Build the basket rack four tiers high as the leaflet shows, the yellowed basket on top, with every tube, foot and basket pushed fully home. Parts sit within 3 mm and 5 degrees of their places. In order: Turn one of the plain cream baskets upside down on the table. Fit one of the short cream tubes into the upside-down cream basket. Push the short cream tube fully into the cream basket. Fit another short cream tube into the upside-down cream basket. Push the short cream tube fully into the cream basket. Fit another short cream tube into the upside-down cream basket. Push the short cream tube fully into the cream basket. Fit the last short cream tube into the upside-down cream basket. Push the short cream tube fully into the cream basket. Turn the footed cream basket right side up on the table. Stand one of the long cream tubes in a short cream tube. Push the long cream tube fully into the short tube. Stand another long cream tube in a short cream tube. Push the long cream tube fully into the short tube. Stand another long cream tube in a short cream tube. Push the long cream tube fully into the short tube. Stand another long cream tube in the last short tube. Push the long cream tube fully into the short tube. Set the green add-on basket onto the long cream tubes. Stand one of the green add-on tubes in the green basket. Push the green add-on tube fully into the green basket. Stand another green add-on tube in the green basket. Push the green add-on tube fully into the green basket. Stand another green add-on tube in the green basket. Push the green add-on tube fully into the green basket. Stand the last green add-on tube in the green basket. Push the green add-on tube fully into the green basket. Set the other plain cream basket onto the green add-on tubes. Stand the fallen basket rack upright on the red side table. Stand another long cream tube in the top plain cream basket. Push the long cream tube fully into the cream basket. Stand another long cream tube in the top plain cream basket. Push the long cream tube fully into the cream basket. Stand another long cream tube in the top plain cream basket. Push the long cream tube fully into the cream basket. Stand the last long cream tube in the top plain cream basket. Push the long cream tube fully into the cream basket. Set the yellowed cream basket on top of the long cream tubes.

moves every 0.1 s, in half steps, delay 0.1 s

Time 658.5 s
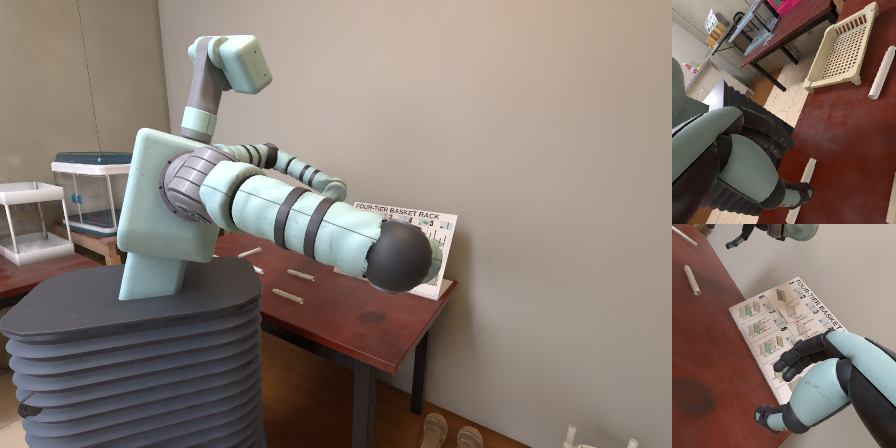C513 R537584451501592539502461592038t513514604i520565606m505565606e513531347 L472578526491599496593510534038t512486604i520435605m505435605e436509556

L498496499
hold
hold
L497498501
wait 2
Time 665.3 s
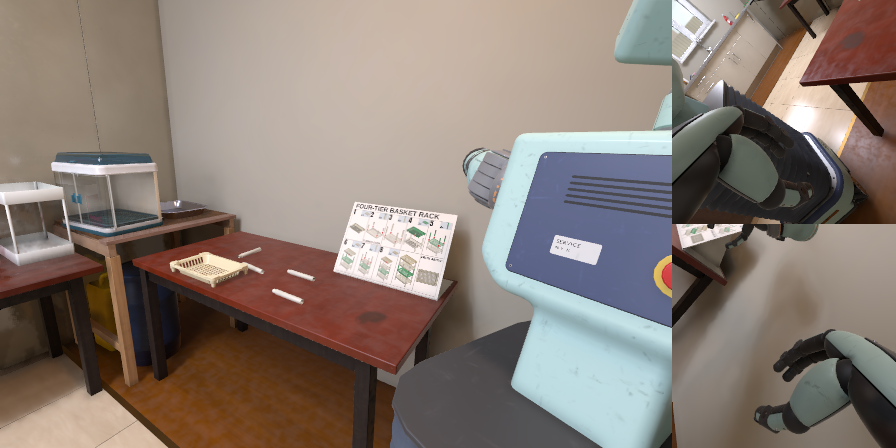C513 R711584384495592538489461592038t513514604i520565606m505565606e681570285 L635579448491599495587510547038t512486604i520435605m505435605e595509473

hold
hold
hold
hold
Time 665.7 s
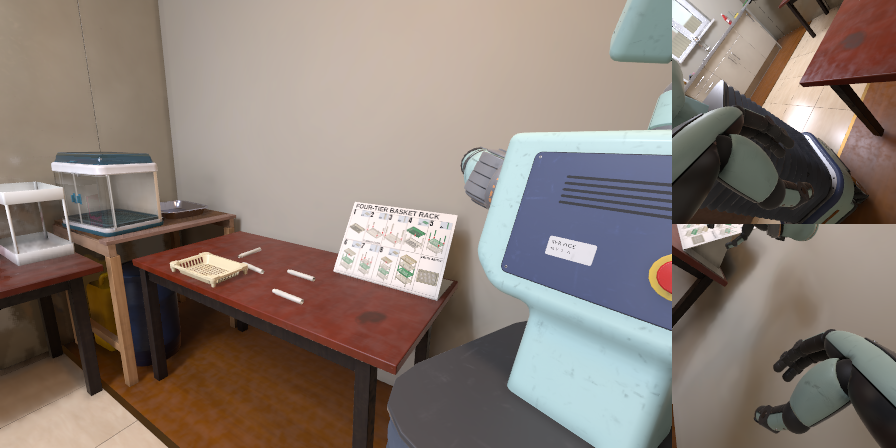C513 R710584383495592538489461592038t513514604i520565606m505565606e681570285 L634579448491600495587510547038t512486604i520435605m505435605e595509473

hold
hold
hold
hold
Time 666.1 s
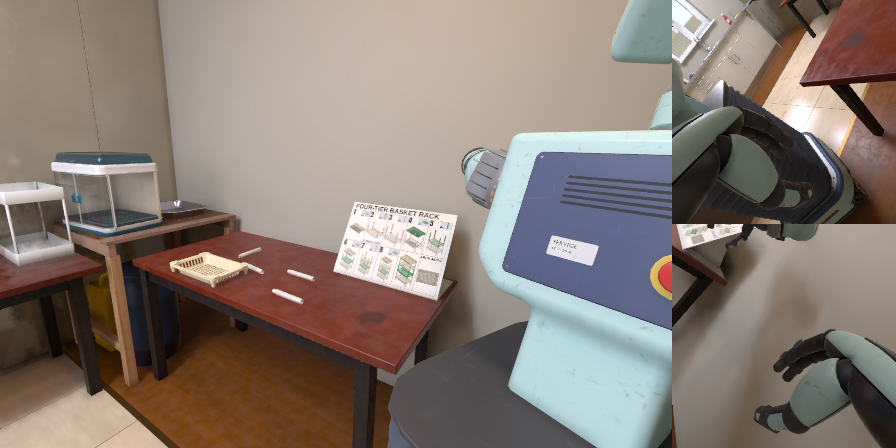C513 R710583383495592538489461592038t513514604i520565606m505565606e681570285 L634578448492600495587510547038t512486604i520435605m505435605e595509473

R498504499 L498504499
R498520499e509518499 L498518499e507528505
R498536499499500502500e517538496 L499536497499500502500e508550512
R500550500e519554497 L500548500e509562515
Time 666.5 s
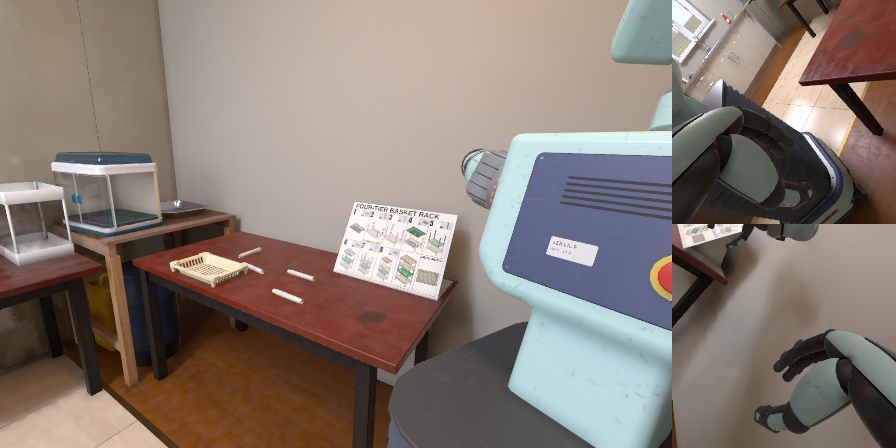C513 R710586383495592538489461592038t513514604i520565606m505565606e681571284 L634581448492600495587510547038t512486604i520435605m505435605e595511474

R503554499e514556497 L502552501e507564514
R499546497500500500500e513554499 L499546497e505560513
R496538498e513552499 L497538497500500500500e505556513
R496536498e515552500 L496536498e505554513
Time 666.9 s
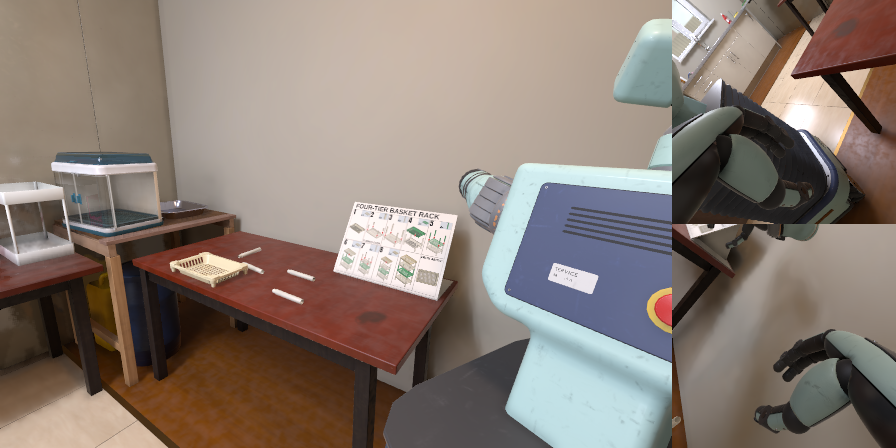C513 R710598383494593537490462592038t513514604i520565606m505565606e684584283 L634593448491599495587511547038t512486604i520435605m505435605e596525477

R498536499e517554501 L498538499e505556513
R500534500e517554501 L500536500e505556515
R500532500e516554502 L501532498e505556515
R498530499e516554502 L497530497e503556514
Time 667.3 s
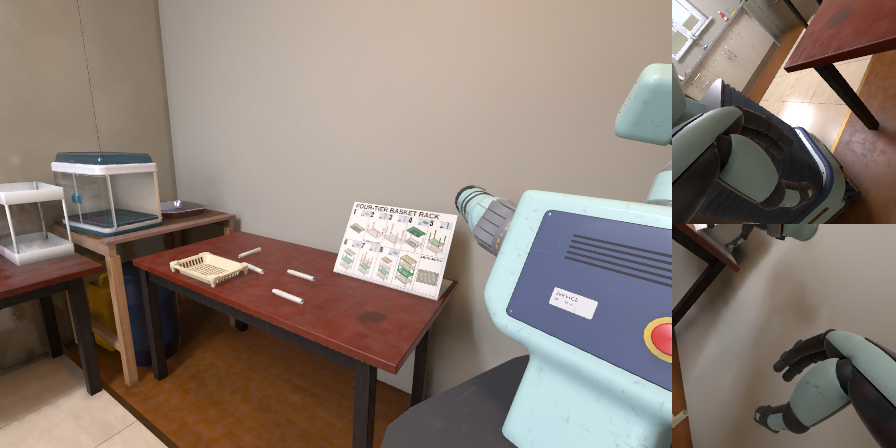C513 R710607383494593537490462592038t513514604i520565606m505565606e687595282 L634602448491599495587511547038t512486604i520435605m505435605e596537480

R499520497e521552502 L496522498e500554515
R498504499501500498500e520540504 L498508499501500498500e497542512
R498494499 L498498499
L497494497
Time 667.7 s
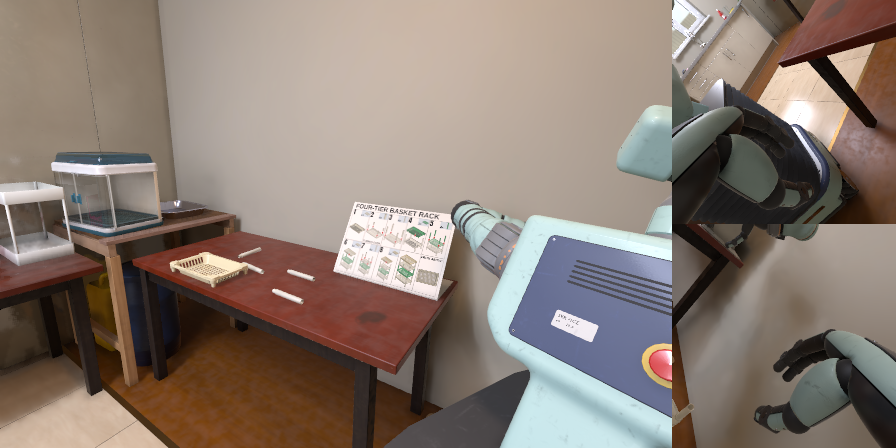C513 R710612383495593538490462592038t513514604i520565606m505565606e692606282 L634607448491600495588510547038t512486604i520435605m505435605e595548484

hold
R498502499502500501500
hold
R495506496 L503508499497498501500
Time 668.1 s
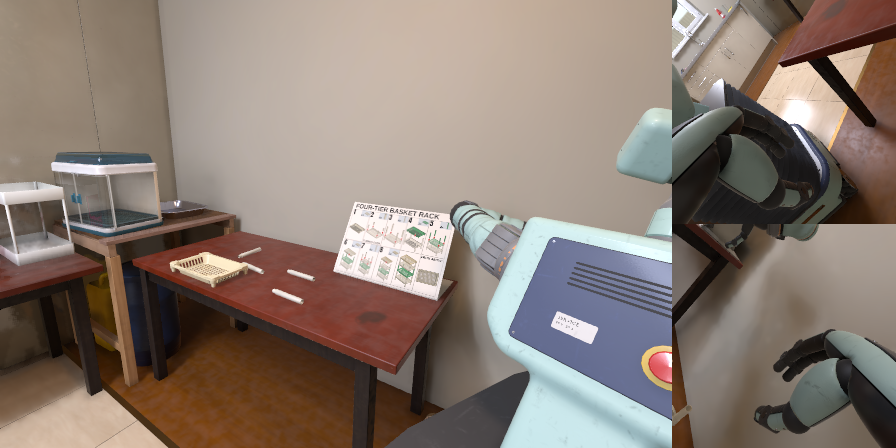C513 R710611383495592538489461592038t513514604i520565606m505565606e691606282 L634606448492600495588510547038t512486604i520435605m505435605e594547484

R486522492 L509524495495496502500
R476542486 L519546491492492503500
R465562479 L531566487490486504500
R460574477 L537580483488484504500
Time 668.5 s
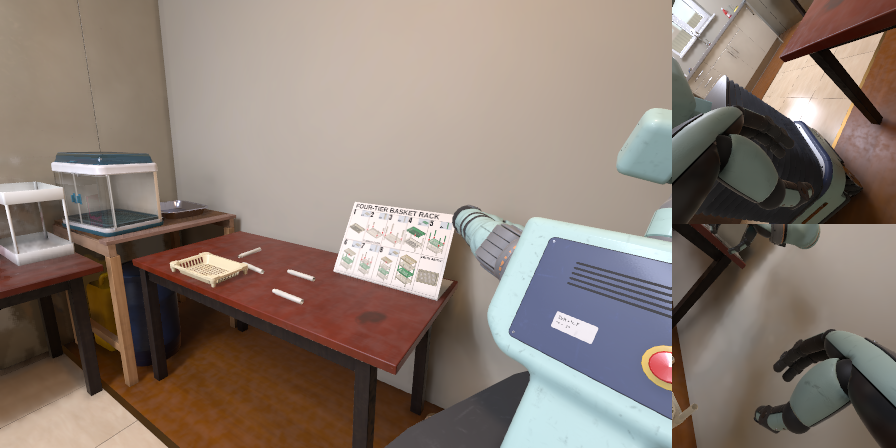C513 R707617382495592539490461592038t513514604i520565606m505565606e687609280 L637612447490599491586513550038t512486604i520435605m505435605e597552483

R458578476500498500500 L537584483490484502500
R458576476 L535584482494484504500
R459576474 L536584480497484503500
R459578474 L538584481500482500500
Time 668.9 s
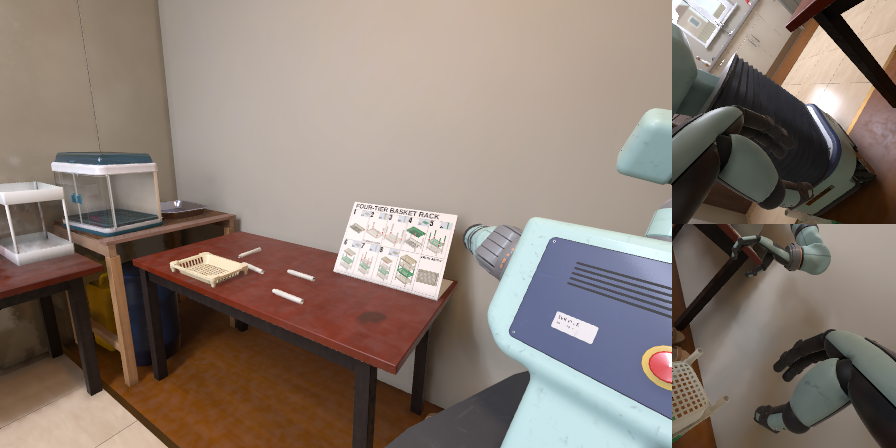C513 R698634377495592539489461591038t513514604i520565606m505565606e675614274 L645631443487597482578521559038t512486604i520435605m505435605e606566480

R459578474 L538582481504482500500
R456576475 L538582481507484499500
R456576475 L536584480510486498500
R458576476 L536582480513486495500
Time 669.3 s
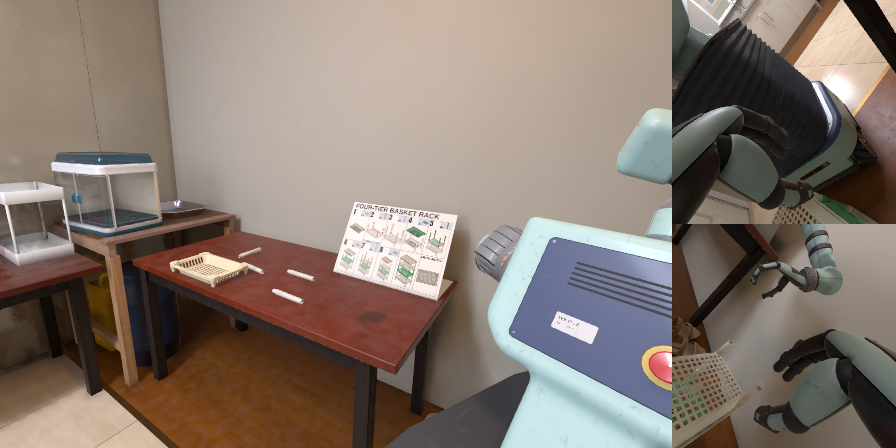C513 R689652371495592539489461591038t513514604i520565606m505565606e662617269 L654650439488598482570522569038t512486604i520435605m505435605e614579473

R462572476501500498500 L534578481514488493500
R465562479 L530566484513490495500
R476542486 L520546489510492496500
R486522492 L511524494507496494500
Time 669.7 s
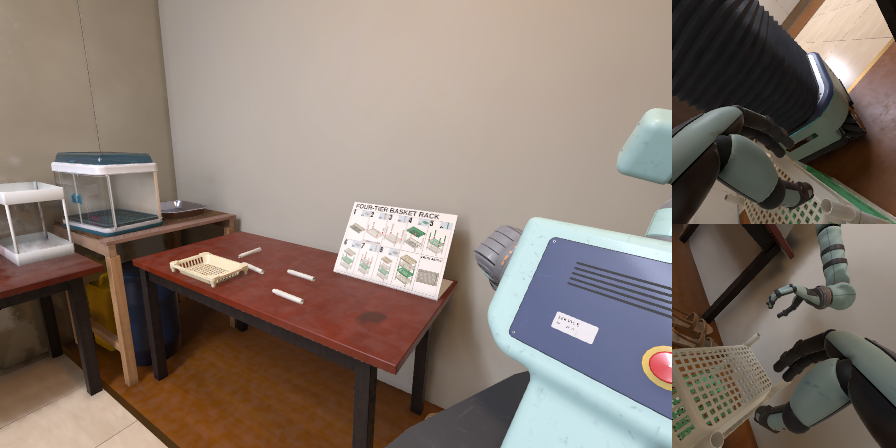C513 R681668366495592539488460591038t513514604i520565606m505565606e652619267 L661668436491599489563514576038t512486604i520435605m505435605e621589463

R493508497 L503508497
hold
hold
hold
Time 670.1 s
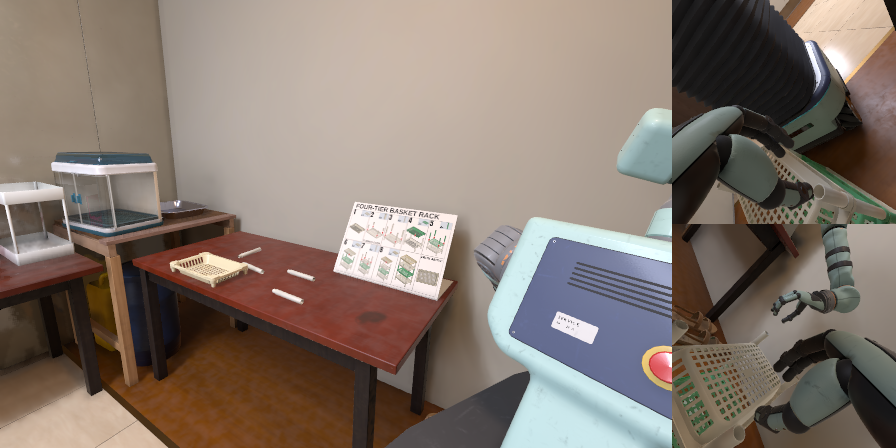C513 R679671365495592539489460591038t513514604i520565606m505565606e651619267 L663671435493599492562510578038t512486604i520435605m505435605e622591462

hold
hold
R502498501
hold
hold
R498496499
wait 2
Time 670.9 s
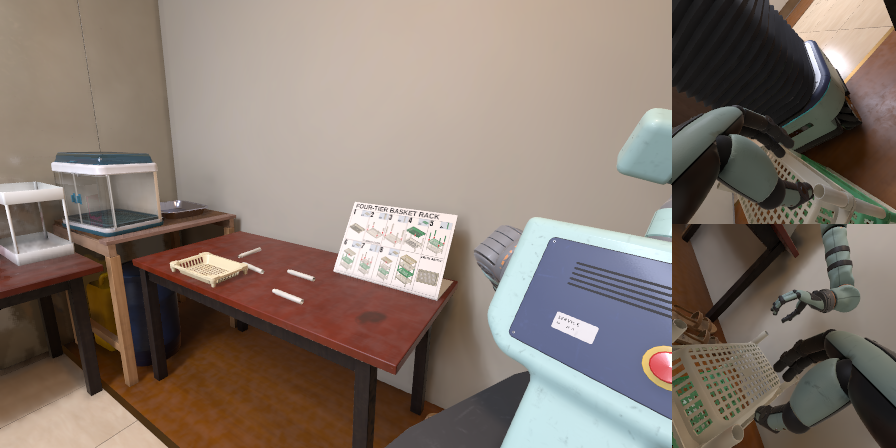C513 R680671365495592539489460591038t513514604i520565606m505565606e651619267 L663671435494599492562510577038t512486604i520435605m505435605e622591462

R501506498 L503508497
R503516497499500502500 L506520496501500503500
R506524496 L508528497
R508528497501500503500 L509532495502500501500
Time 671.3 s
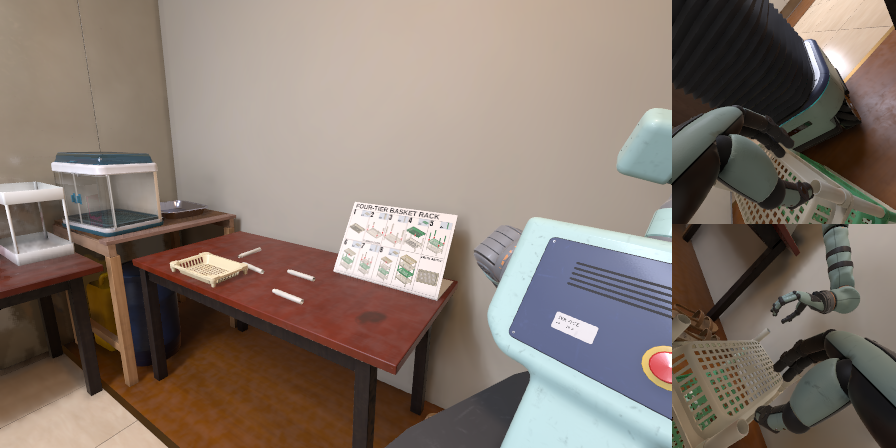C513 R680674365494592539489461591038t513514604i520565606m505565606e651619268 L664675434492599492562511577038t512486604i520435605m505435605e624593459

R508528497501500503500 L507526494502500501500
R507526494 L504516495
R504520495499500502500 L501506498
R503514497
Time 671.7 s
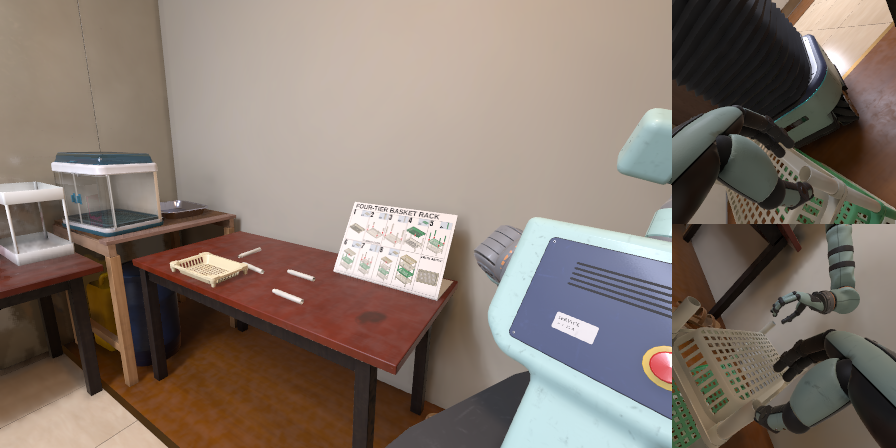C513 R682681364492592539490460591038t513514604i520565606m505565606e652621271 L666681434491599493562511578038t512486604i520435605m505435605e629596452

L498498499
R500500500
hold
hold
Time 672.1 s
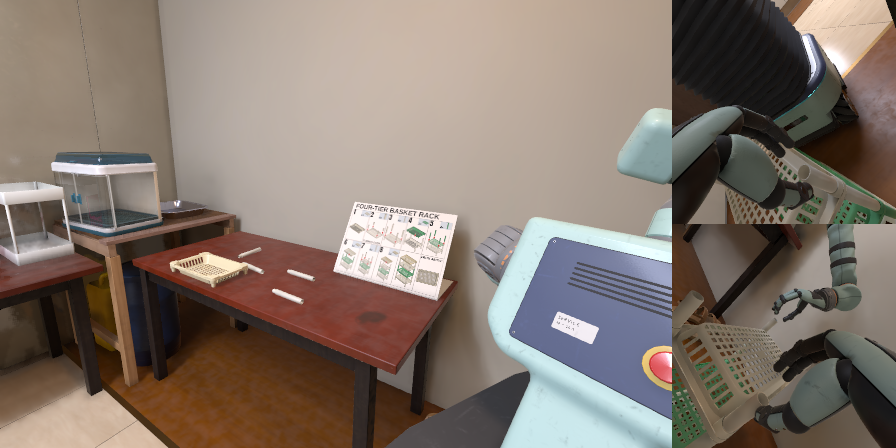C513 R682683364492592539490460591038t513514604i520565606m505565606e652621272 L666681434492599493562511578038t512486604i520435605m505435605e629596452

R498506499 L498502499
R498516499 L498508499
R500522500503500499500 L498514499502500501500
R499524502 L498518499
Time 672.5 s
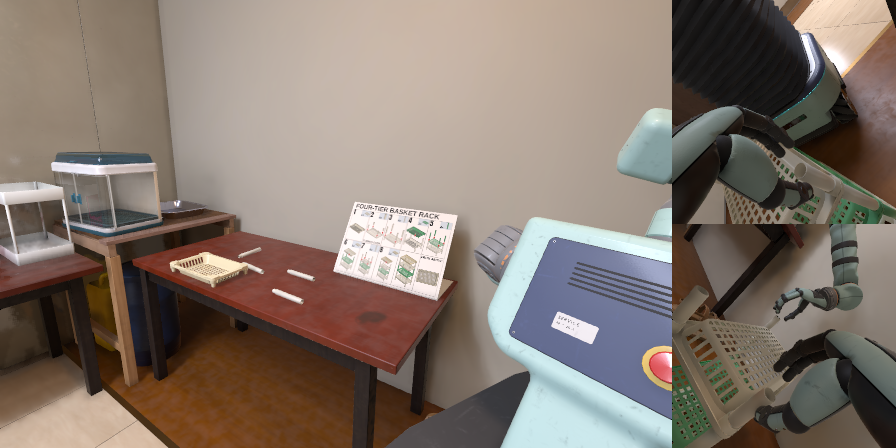C513 R682685364492591540490460591038t513514604i520565606m505565606e652622273 L666683434491599493562511578038t512486604i520435605m505435605e629597450

R500520500 L498518499
R500512500 L496516498
R498504499 L496510498
R498500499 L496504498500500500500
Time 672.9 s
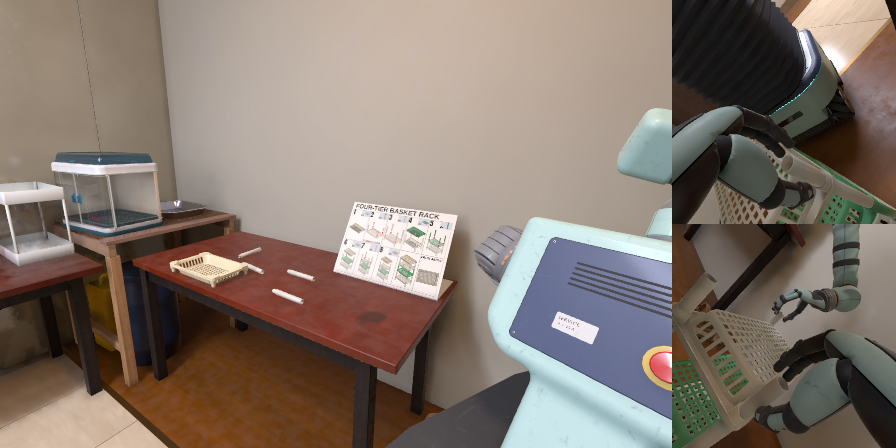C513 R682690364493591541489459591038t513514604i520565606m505565606e652623276 L666688434491599493562511578038t512486604i520435605m505435605e632599444

L496500498
hold
hold
hold
hold
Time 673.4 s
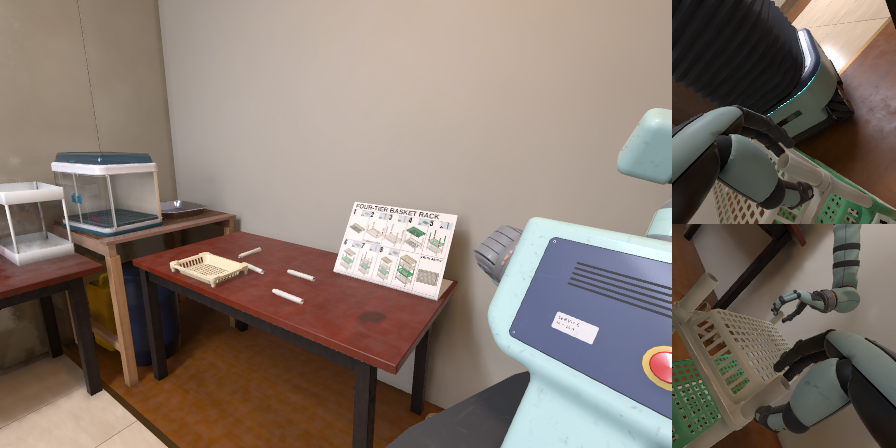C513 R682690364493591540489459591038t513514604i520565606m505565606e652623276 L666689434491599493562511578038t512486604i520435605m505435605e633600441

hold
L496492498
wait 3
Rt500505500i500494500m500494500 Lt500495500i500505500m500505500
hold
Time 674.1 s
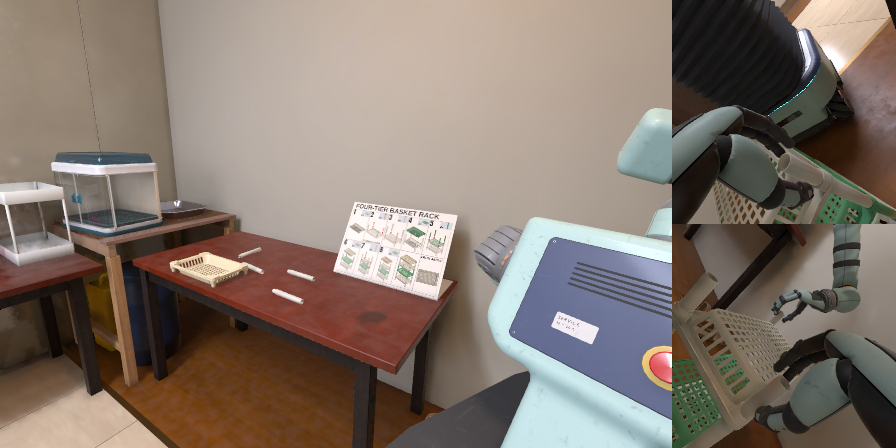C513 R682690364493591540489459591038t513514604i520565606m505565606e652623276 L666688434491599493562511578038t512486604i520435605m505435605e633600442

Ri500494500m500494500 Lt500495500i500505500m500505500
Rt500504500i499494500m500494500 Lt500496500i500505500m500505500
Ri500494500m500494500 Lt500496500i500505500m500505500
Rt500503500i500494499m500494499 Lt500496500i500505500m500506500
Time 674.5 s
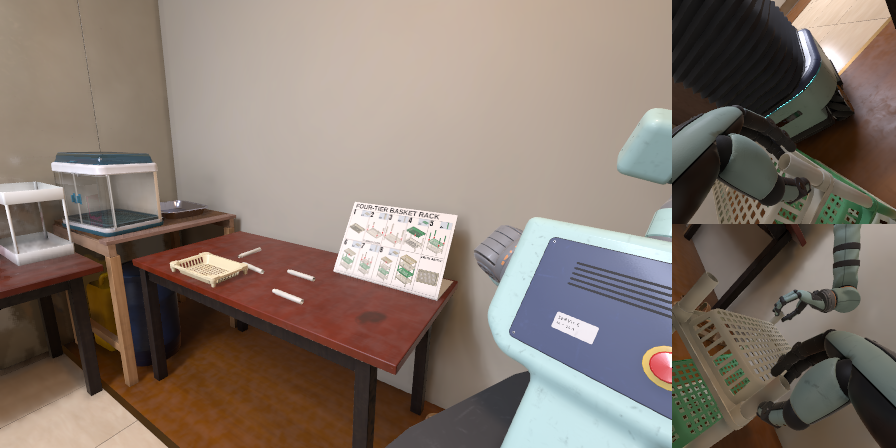C513 R682690364493591540489459591024t513520604i520556606m505556606e652623276 L666688434491599493562511578025t513480604i520442605m505442606e633600442

Rt500504500i500494499m500494499 Lt500496500i500505500m500506500
Rt500504500i500495500m500495500 Lt500496500i500505500m500506500
Rt500504500i500501500m500498500 Lt500496500i500505500m500501500
Rt500502500m500501500 Lt500495500i500506500
